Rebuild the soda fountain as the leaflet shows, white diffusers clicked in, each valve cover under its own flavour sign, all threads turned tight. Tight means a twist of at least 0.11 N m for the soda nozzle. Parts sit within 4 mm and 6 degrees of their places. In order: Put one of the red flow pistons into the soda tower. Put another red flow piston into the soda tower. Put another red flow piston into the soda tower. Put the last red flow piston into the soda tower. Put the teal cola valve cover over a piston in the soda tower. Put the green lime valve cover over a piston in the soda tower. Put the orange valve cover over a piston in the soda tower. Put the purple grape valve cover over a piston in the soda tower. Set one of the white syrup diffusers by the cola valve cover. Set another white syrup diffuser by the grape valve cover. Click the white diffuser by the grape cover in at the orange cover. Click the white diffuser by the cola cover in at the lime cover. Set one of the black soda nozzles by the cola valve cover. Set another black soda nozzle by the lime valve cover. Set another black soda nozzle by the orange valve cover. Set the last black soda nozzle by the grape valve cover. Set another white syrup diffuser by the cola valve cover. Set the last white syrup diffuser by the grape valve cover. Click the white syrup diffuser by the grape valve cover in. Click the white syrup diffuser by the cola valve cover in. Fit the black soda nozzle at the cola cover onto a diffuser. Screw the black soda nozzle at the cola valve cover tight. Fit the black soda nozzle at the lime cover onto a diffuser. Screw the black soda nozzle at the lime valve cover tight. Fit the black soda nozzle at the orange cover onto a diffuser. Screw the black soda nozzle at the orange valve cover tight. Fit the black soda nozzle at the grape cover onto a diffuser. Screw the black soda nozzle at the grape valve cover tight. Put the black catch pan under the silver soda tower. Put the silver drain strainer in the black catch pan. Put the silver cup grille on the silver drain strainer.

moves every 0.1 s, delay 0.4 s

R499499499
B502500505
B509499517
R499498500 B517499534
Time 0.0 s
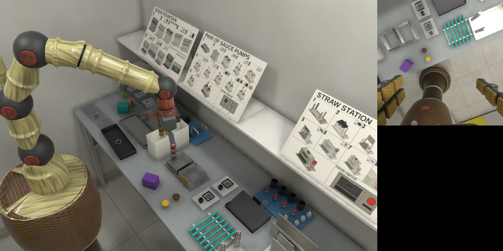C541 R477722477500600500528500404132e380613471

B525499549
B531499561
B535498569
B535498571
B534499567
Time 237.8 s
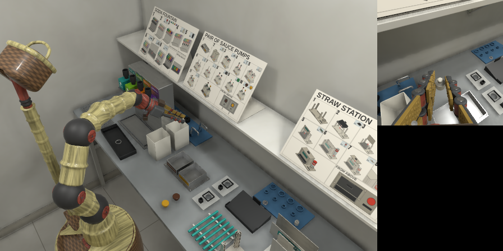C541 R483763573578561516520501402019e398694466

R447481536501494501500
R450483536500494500500
R452485536500494500500
R452486537500494500500
R454489538500494500500
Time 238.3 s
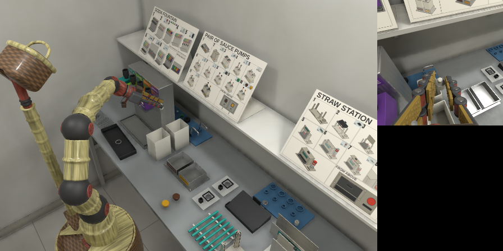C541 R455753592576560525530501405019e395692471

R456491540501494500500
R458493543501494500500
R459494545501494500500
R458496548500493500500
R458497551500493500500
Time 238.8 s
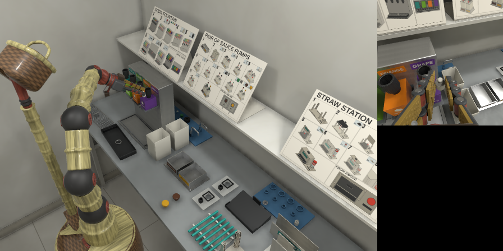C541 R431747611573561531539501408019e391694484

R459499551500493500500
R462500548501494500500
R468501542501494500500
R473501537501494500500
R477503534501495500500
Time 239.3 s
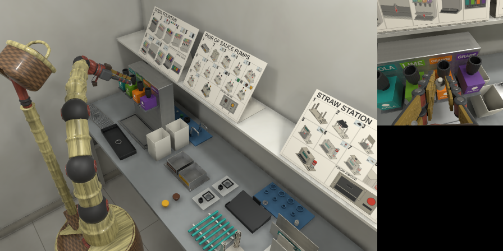C541 R409745636569561538548500412019e383700504

R479504534501495500500
R480508534500495500500
R482510533500495500500
R487514524
R493514513501498500500
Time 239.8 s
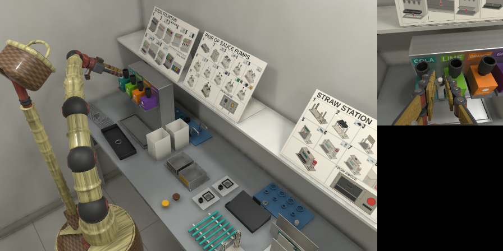C541 R394747658565562544556500417019e375712524

R497508503
R500500498501499500500
hold
hold
R500500498
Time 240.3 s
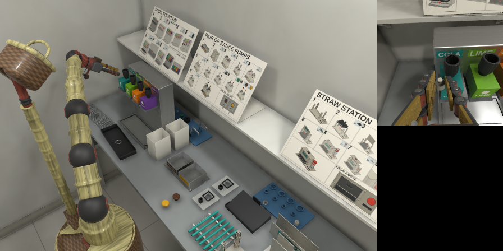C541 R387755671563562547560500420019e371724537

hold
R500500497
R502504495499500500500
R503507495
R502506496
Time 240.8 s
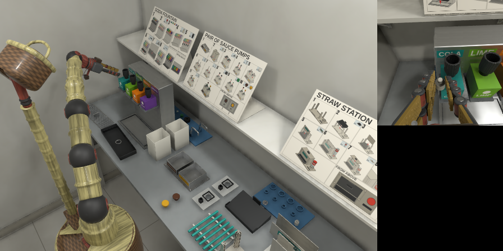C541 R387755671563562548561500420019e371724537

R500502498
Re499500506
Re499500506
hold
hold
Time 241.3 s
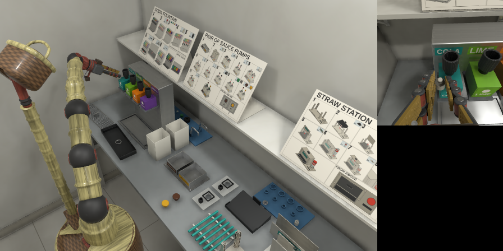C541 R388757670563562547561499420019e371724536

hold
R500501498500500501512
hold
hold
hold
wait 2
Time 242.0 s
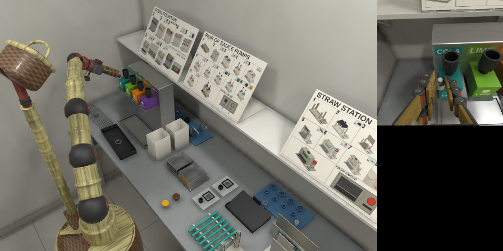C541 R388757670563562547560499420019e371722536

hold
hold
R499490497
R500475497
R504467490
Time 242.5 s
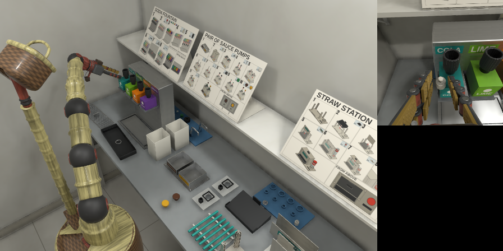C541 R388758671562562547560500420032e371722536

R511472479500500501500
R518482466499499502500
R523490458499499502500
R528496452499500502500
R532501447498500502500
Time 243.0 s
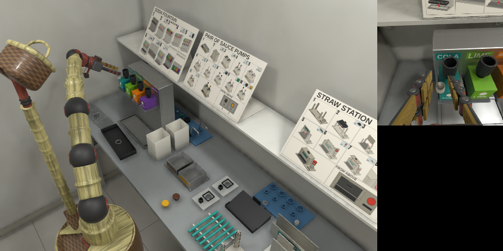C541 R388751670562562547561500420032e372720535

R536503443497500503500
R538505440497500503500
R540506440498500503500
R540508441498500503500
R540508443497500503500
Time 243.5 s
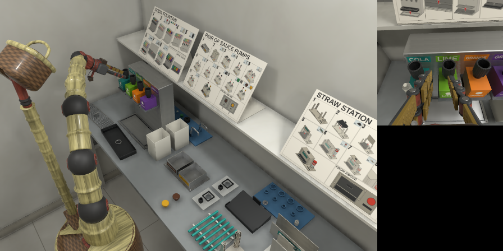C541 R401747649560565547562500421032e381702513

R541509445
R542510448497501502500
R544512449497501502500
R546512451498501502500
R548514453498501502500
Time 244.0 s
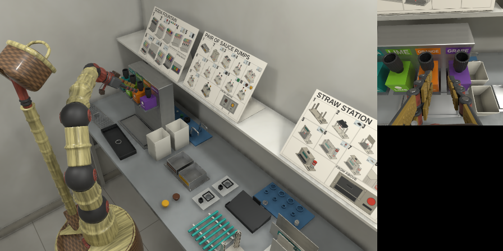C541 R421751619556569546563501422032e391690484

R549515454498501502500
R552516456498501502500
R553517456498501502500
R554517457498501502500
R554518457498501502500
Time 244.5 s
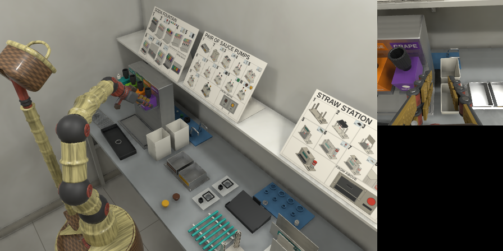C541 R444758594554572544563501422032e395687462

R554518458498501501500
R555518458498501501500
R555519459498501501500
R556519459498501502500
R556519459498501502500
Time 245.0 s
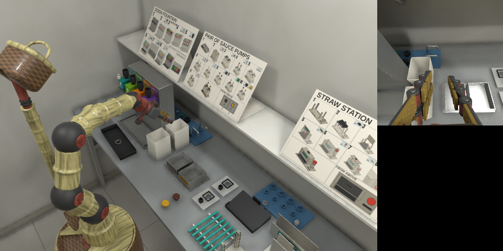C541 R471768572551576541562501422032e394687453

R556519459498501501500
R555520458498501501500
R555519459498501501500
R556519459498501501500
R556520460498501501503
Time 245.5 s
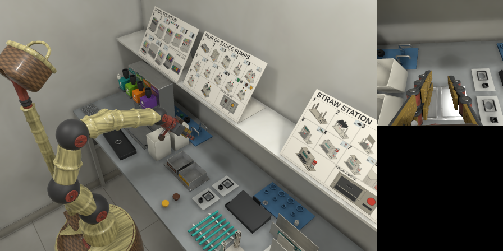C541 R500779552548579539562501421032e397686457

R556520460498500502500
R556520460498500502500
R556520460498501501500
R555521461498501501500
R555520462498501501500
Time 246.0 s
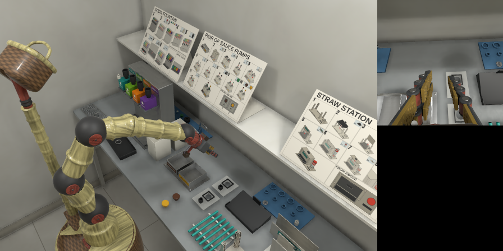C541 R528789532546581536561501421032e412689463

R556520462498500501500
R556520463498500501500
R555520463498501501500
R555520463498501501500
R555520463498501501500
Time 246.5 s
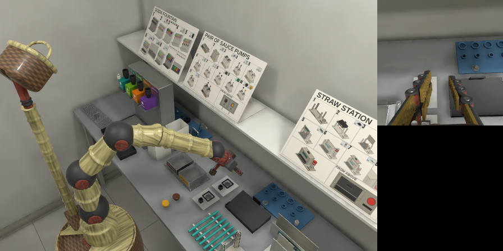C541 R557800512543584534561501421035e436697464

R555521464498500501500
R555520464498500501500
R556519464498500501500
R553519466498501501500
R549518469
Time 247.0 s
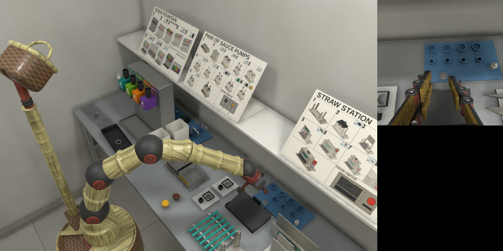C541 R586811492540586531561501421035e462711460

R542515473499501500500
R532510480499500500500
R520506488
R508501496
hold
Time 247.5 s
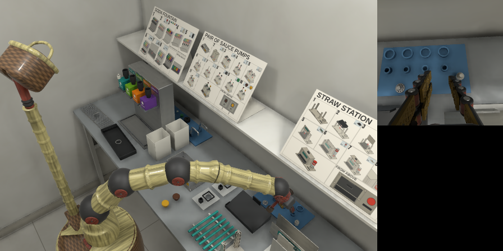C541 R614822473536589529561501421035e486734453

hold
hold
hold
hold
R499499501
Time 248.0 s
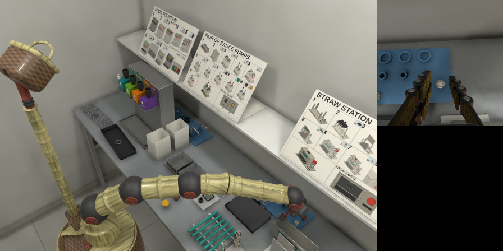C541 R624825467536589528561501421035e495747450

hold
hold
hold
R498506500
R498515500
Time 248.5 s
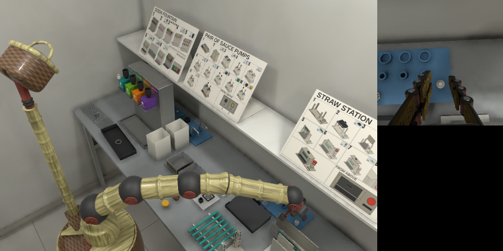C541 R624826467536589528561500420035e495747450

R498521501
R499520501
R498516501499501500500
R497512500499501500481
R498505500
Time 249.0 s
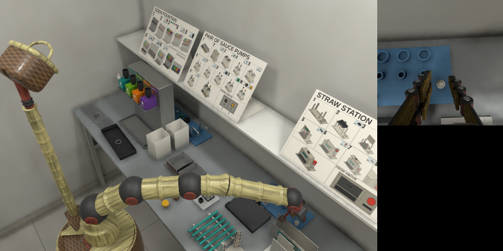C541 R624830467536589528561500420035e495749450

R498503499
hold
hold
hold
hold
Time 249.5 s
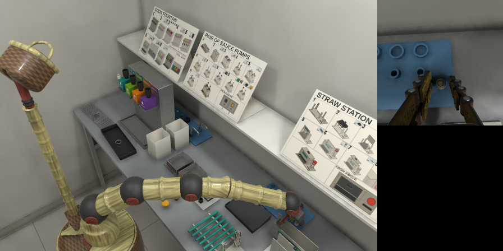C541 R624838467536589527560500420035e496752451

hold
hold
hold
hold
R497497500
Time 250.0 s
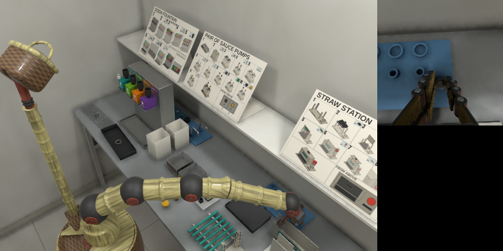C541 R624838467536589527560500420020e496753451

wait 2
R498497500
hold
R498495501
R494484504500499500500
R487472508
R473465517500498500500
R460466526500496500500
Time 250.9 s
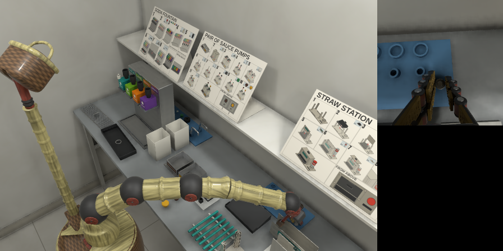C541 R624838467536589527560500420020e496752451

R451469533500495500500
R447470536500495501500
R446473537500496501500
R446473538500496501500
R445474538500495501500
